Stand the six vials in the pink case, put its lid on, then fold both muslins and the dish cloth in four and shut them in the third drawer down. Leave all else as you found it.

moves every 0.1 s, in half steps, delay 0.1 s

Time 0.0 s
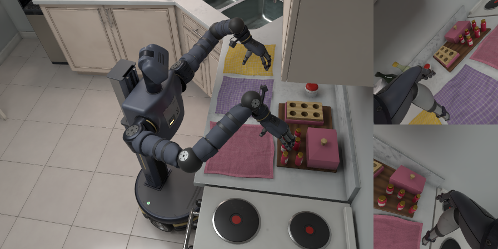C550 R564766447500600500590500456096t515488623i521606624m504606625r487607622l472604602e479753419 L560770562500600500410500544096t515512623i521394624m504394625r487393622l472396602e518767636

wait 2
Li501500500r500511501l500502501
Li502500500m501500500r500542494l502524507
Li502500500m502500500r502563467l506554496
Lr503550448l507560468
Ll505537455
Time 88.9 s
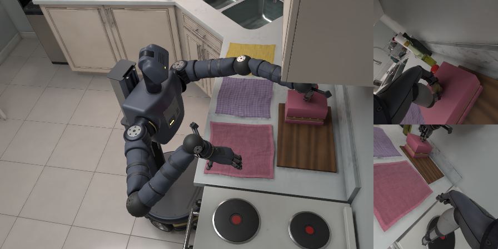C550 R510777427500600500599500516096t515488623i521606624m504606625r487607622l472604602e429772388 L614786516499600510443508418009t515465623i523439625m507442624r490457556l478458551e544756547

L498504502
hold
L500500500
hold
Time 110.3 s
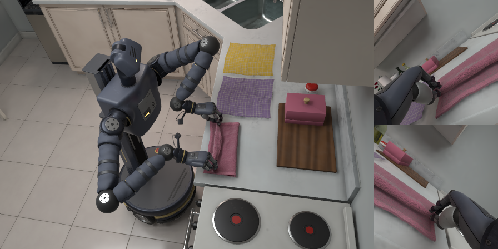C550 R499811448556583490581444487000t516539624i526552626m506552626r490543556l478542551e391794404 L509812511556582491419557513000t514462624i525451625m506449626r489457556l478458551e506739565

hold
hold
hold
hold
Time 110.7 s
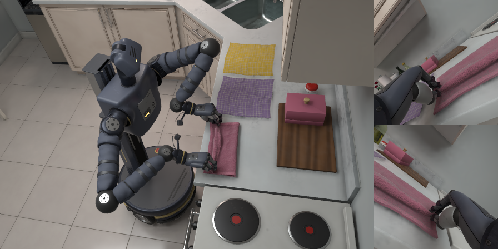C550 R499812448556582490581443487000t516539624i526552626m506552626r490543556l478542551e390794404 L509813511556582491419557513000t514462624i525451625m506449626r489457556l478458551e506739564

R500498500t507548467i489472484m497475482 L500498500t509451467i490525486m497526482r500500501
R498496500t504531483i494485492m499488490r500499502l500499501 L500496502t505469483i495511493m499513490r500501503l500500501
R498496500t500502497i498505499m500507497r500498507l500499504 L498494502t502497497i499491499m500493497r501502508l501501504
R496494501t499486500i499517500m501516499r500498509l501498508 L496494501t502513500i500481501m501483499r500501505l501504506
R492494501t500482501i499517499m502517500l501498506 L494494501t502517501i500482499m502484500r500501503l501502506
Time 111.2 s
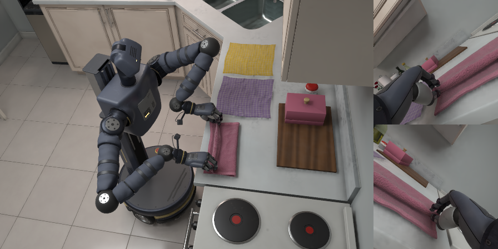C550 R499812448556582490581443487002t515540622i525557626m505557624r490541561l478541554e390794404 L509812512556582491419557513002t514460622i524444625m505443624r490459561l478459554e506739565

R490494501t500483502i498513498m502513501r500500504 L490494501t501517502i499486500m501488501r500500502
R488492502t500494501i499503499m500504501l500500501 L486494504t500506501i499496500m500497501l500500502
R484492504t500500501i500499500m500499500l500500501 L482494505i500501500m500501500r500500502l500500502
R479492505t500502500 L478492503t499498500r500500502
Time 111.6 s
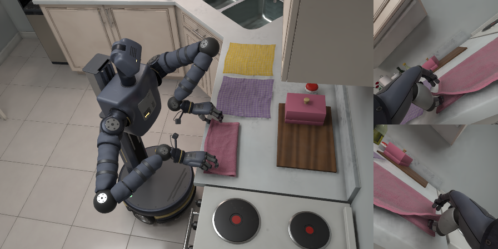C550 R496810449556582490581443487034t515523624i523571625m507571625r490540566l479539559e389793404 L506810512556582491419557513033t516477624i523429625m506430625r490459564l478461559e506738564

R472492504m500498500 L474492504
R470492504501500506500i500499500 L470492504501500506500t500499500r500500501e491490491
R470490504502500512500 L470490504502500512500e484474500
R471484506502498516500 L470484504502500514500e477462509
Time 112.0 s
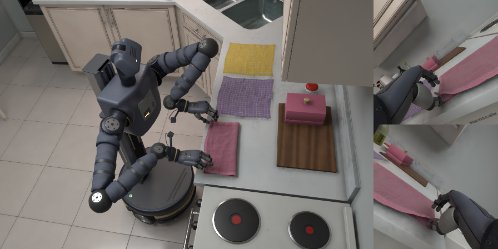C550 R491809449554584491583446486030t515524624i524569625m506569625r490540566l479539559e384791403 L500809513554584491417554513029t515475624i524431625m506431625r490459565l478461560e504737562

R471478506502498516500 L471480506502500514500e480464515
R474470504502500514500 L475472506502500516500e480462527
R480464503504500514500 L478464503502500516500e477454538
R486460504504500516500 L484458502502500514500e480460545
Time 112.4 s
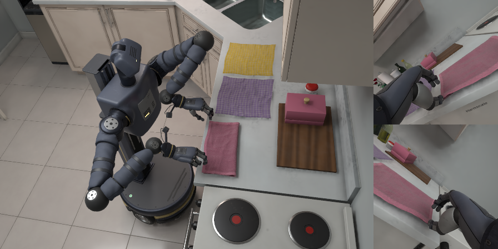C550 R484804450544589493588455486029t515524624i524569625m506569625r490540566l479539559e382786403 L494804514544589493412545514029t515475624i524431625m506431625r490459566l478461560e500729565

R490458503502500514500 L490456501502500514500e483466549
R496472503 L496472501e489478532
R500490500501500504500 Le494490513
R500500498
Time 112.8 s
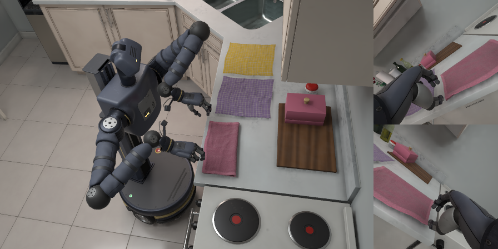C550 R482797451537593494591462485029t515524624i524569625m506569625r490540566l479539559e385782402 L492797514537593494409538515029t515475624i524431625m506431625r490459566l478461560e496722574

hold
L502500500t500505500i500495500m500495500
R500498498 L503500493502506502500t500511500i500489500m500489500
R497496496500498500500 L508500483505514503500
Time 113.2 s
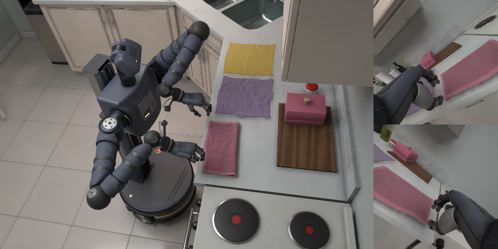C550 R482797451537593494592463485029t515524624i524569625m506569625r490540566l479539559e386782402 L492797514537593494409538515035t515478625i524428625m506428625r490459566l478461560e495722574

R497494492 L510500470505520505500
R494492489500498502500 L513500462505526505500
R494492489500496502500 L514498458505528505500
R494492489500496502500 L514498458507528507500
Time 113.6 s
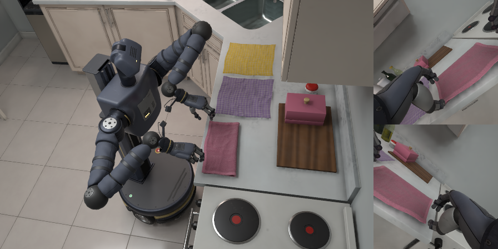C550 R481796449536593495592464487029t515524624i524569625m506569625r490540566l479539559e383781403 L494797507533594492411533531051t515486624i524420625m506420625r490459566l478461560e498724577

R494492489500498502500 L514500460507530507500
R494492489500498502500 L514500458505530505500
R496492488500496502500 L514500458505528505500e514514512
R496492488500496502500 L512498458507528507500e511512508
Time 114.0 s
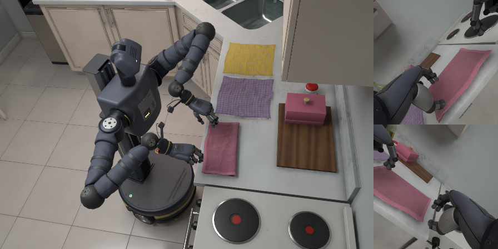C550 R480794447535594496593465489029t515524624i524569625m506569625r490540566l479539559e380780403 L497797498526596490419527552051t515486624i524420625m506420625r490459566l478461560e502729581

R494492489500496502500 L512498458507530507500e513516508
R494492489 L514500458505530507500e515520506
R494492489500498502500 L516500459505528507500
R494492489500498502500 L514500460505528505500
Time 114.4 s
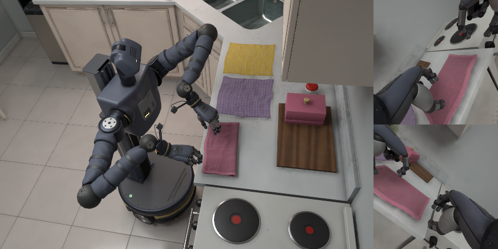C550 R479792444534594497594466491029t515524624i524569625m506569625r490540566l479539559e377779403 L500797488519598491431520569051t515486624i524420625m506420625r490459566l478461560e505732582

R494492487500496502500 L512498458505530505500
R494492489500496502500 L512500456507530507500
R494492489500498502500 L514500456507528507500
R494492489498498502500 L514498458505528505500
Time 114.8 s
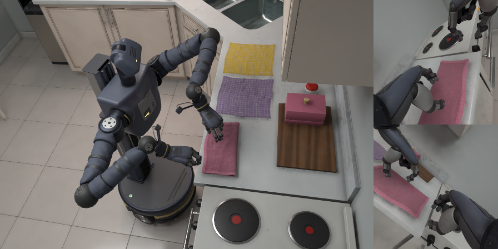C550 R478790442532595498594468493029t515524624i524569625m506569625r490540566l479539559e374779403 L503797479512599493447513584051t515486624i524420625m506420625r490459566l478461560e508736580

R494492489500496502500 L514498458505528505500
R494492489500496502500 L514500458505530507500
R496492488500498502500 L512500458505530507500e508524469
R496492488500498502500 L514500458507528505500
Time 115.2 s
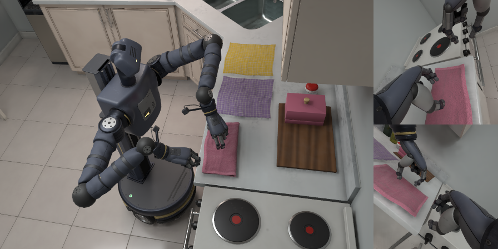C550 R476789439531595498595469495029t515524624i524569625m506569625r490540566l479539559e372778404 L505797470505600495466506594051t515486624i524420625m506420625r490459566l478461560e510742575

R494492489500496502500 L512500456507528505500
R494492489500496502500 L512502456507530505500
R494494489500498502500 L508510456509530505500
R494494489500498502500 L504518455508528503500
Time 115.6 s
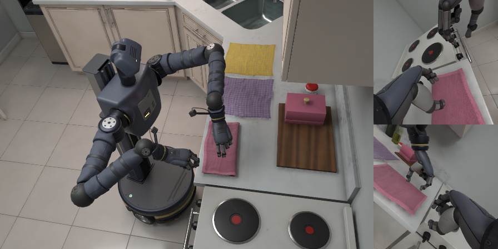C550 R475787436529596499596471497029t515524624i524569625m506569625r490540566l479539559e371778404 L508797460501600500486500599051t515486624i524420625m506420625r490459566l478461560e511748566

R494492489500496502500 L497524454508528501500
R494492489500496502500 L493530454510528499500
R494492489500498502500 L492536459510526499500
R494492489500498502500 L493540467508522499500
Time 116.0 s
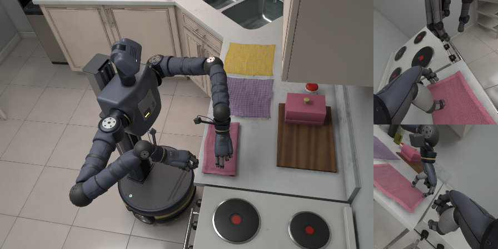C550 R474786434528596500596472500029t515524624i524569625m506569625r490540566l479539559e369777404 L507803451500600508507492599051t515486624i524420625m506420625r490459566l478461560e509757552

R495492491498498502500 L497540478504514499500
R497494492500498502500 L499536490e496516486
R497494496500498502500 L500528498e500504500
R498496498 L500520502e502504500
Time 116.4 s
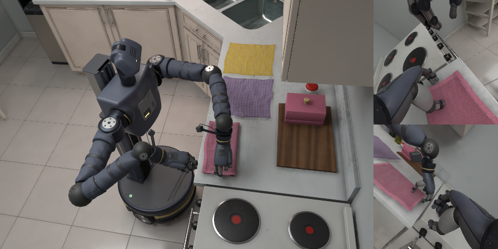C550 R473784432526596500596474501029t515524624i524569625m506569625r490540566l479539559e369777405 L507811447501599511516489598051t515486624i524420625m506420625r490459566l478461560e506763544

R500498498 L500510500e502506500
L500504500
hold
hold
L500500502
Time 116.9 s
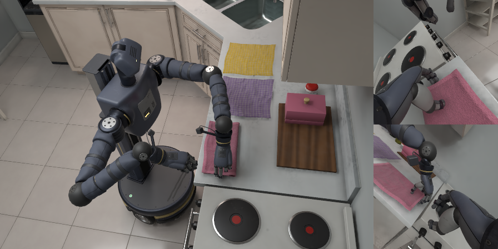C550 R473784431526597500597474501029t515524624i524569625m506569625r490540566l479539559e369777405 L506813447501599510516490598051t515486624i524420625m506420625r490459566l478461560e506764544

L500502502
L500506500
L500508500
L500508500
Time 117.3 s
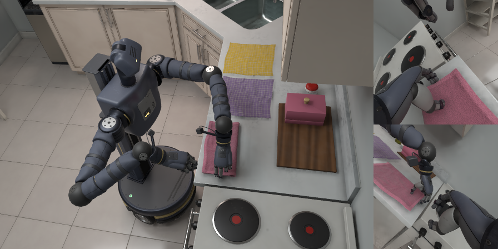C550 R473784431526597500597474501029t515524624i524569625m506569625r490540566l479539559e369777405 L507814447501599510516490598051t515486624i524420625m506420625r490459566l478461560e506764544

L500508500
L500508500
L500510500
hold
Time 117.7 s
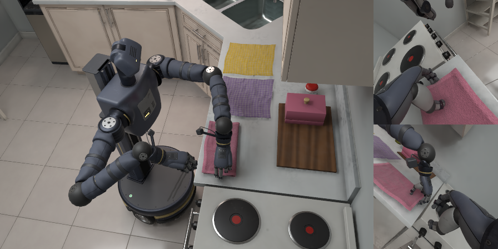C550 R473784432526597500597474501029t515524624i524569625m506569625r490540566l479539559e369777405 L507815447501599510516490598051t515486624i524421625m506420625r490459566l478461560e507765544

hold
Li500499501m500499501
hold
hold
L500510502t500499500
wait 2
Lm500498501
hold
Li500498501
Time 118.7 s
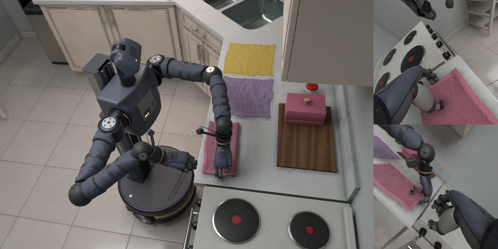C550 R473784432526597500597474501029t515524624i524569625m506569625r490540566l479539559e369777405 L507815447501600509516491598051t515486624i524421626m506421626r490459566l478461560e507765544

Lt500499500i500498500
Lm500498500
hold
L500510502502500500500
L500510502498500500500
hold
L500510502498500500500
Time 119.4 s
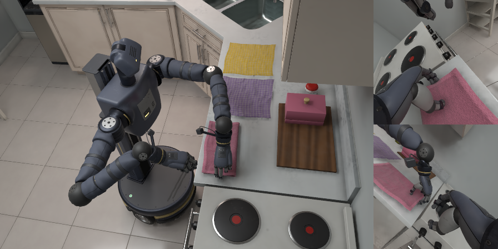C550 R473784432526597500597474501029t515524624i524569625m506569625r490540566l479539559e369777405 L506815447501600507516493599051t515486624i523420625m506420625r490459566l478461560e507765545

L500510502498500500500
L500512502498500500500
Li501498501
hold
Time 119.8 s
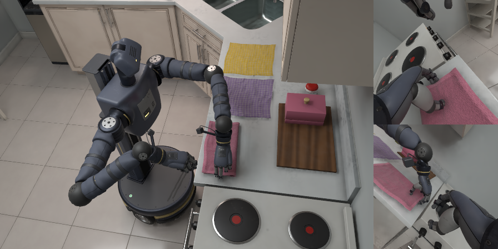C550 R473784432526597500597474501029t515524624i524569625m506569625r490540566l479539559e369777405 L507816447501600505515495599051t515486624i523420625m506420625r490459566l478461560e508766547

Li501498500
hold
Lm500501500
L500510500
Lt500496500i500503500m500504500
L500512502t500495500i500505500m500505500
L501512506m500505500
L501510508504500501500i500505500m500505500
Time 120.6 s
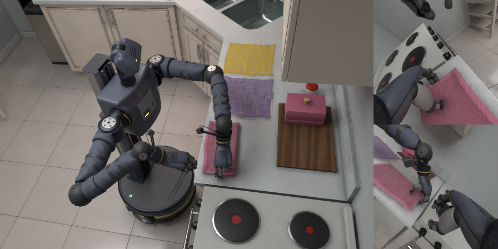C550 R473784432526597500597474501029t515524624i524569625m506569625r490540566l479539559e369777405 L507816447501600505515495599049t515485624i524420625m506422625r490459566l478461560e508766547

L501512508t500496500i500505500m500505500
L503512508504502499500t501496500i499505500m500505500
L503512510t501496500m500505500
L502512512504500499500t501496500m500505500
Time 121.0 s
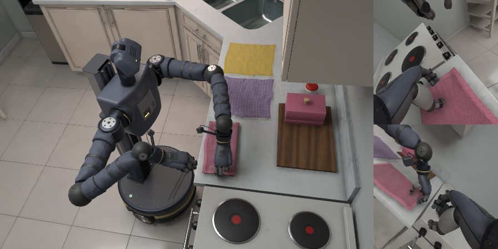C550 R473784431526597500597474501029t515524624i524569625m506569625r490540566l479539559e369777405 L507816448501600506516494599042t514482624i524421626m506428625r490459566l478461560e509766547

L504512512506500499500t500496500i500506500m500505500
L503510510t500496500m500505500
L503512510t500496500m500505500
L504510512506500499500t500496500i500507500m500505500
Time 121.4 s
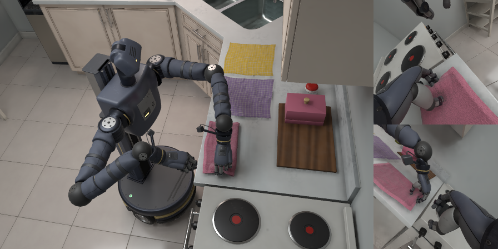C550 R473784431526597500597474501029t515524624i524569625m506569625r490540566l479539559e369777405 L507815449501600507516492598033t515477624i524423626m506434625r490459566l478461560e509765548

L504510512t500496500m500505500
L501510510t500497500i499507499m500505500
L501510510506500499500t500496500i499508499m500506500
L503510510m500506499
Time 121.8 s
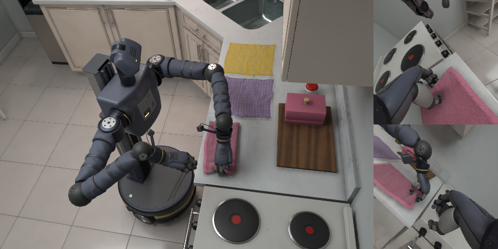C550 R473784431526597500597474501029t515524624i524569625m506569625r490540566l479539559e369777405 L507815451501600509516491598024t515472624i524426626m506440626r490459566l478461560e509765549

L503510510t500497500i500505500m500506499
L504508512504500499500t500497500i500505500m500506500
L501508510506500499500t500496500i500505500
L501510508i500506500m500507499
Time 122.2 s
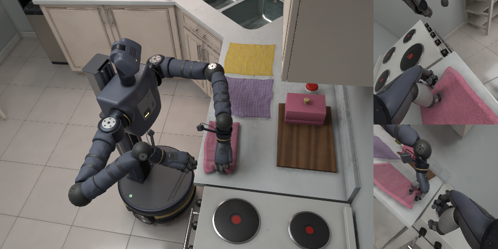C550 R473784431526597500597474501029t515524624i524569625m506569625r490540566l479539559e369777405 L507815452501599510515489598015t515469624i524432626m506445626r490459566l478461560e510765550

Lt500494500i500506500m500508499
Lt500498500i500506500m500503499
L503508504i500506499m499502498
Li500506500
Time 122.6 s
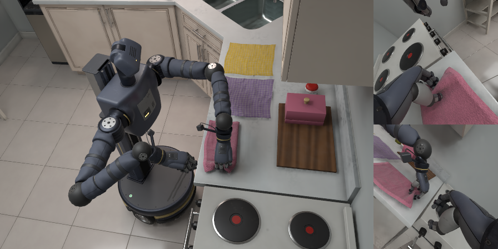C550 R473784431526597500597474501029t515524624i524569625m506569625r490540566l479539559e369777405 L507815453502599512515488598011t515469626i524438626m507447627r490459566l478461560e509764549

Li500506500
Li500506500
Li499507499
Li499507499
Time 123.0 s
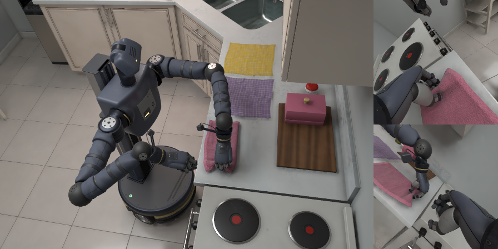C550 R473784431526597500597474501029t515524624i524569625m506569625r490540566l479539559e369777405 L507815453502599512515488598009t515469625i524444626m506446627r490459566l478461560e509764549

Li499507499
Lt501495499
Lt503476492i497511495m499511494r500500499l501500499
Lt506457479i494520490m498521487r500500497l501500497
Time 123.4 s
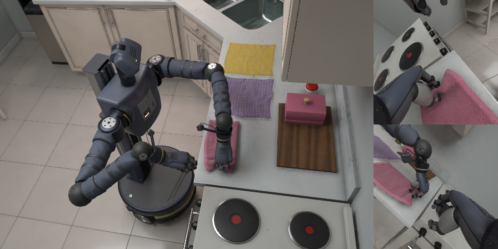C550 R473784432526597500597474501029t515524624i524569625m506569625r490540566l479539559e369777405 L507816453501599512515488598008t514470625i525448626m506446627r490459566l478461560e509764549

Lt509444464i491527484m497527481
Lr500500497l501500497
Lr500500497l501500497
Lm497527481
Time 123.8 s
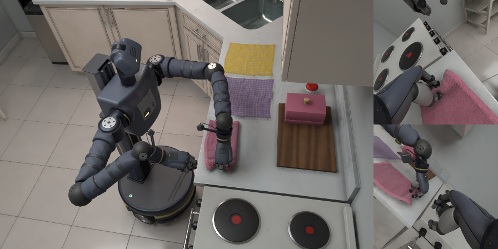C550 R473784432526597500597474501029t515524624i524569625m506569625r490540566l479539559e369777405 L508816453502599513515487598003t514467625i524449626m506448625r490460562l479461557e509764549

Li491528484r500500497l500500498
Lt510446464l500500498
Lr500499497l500500498
Ll500499498
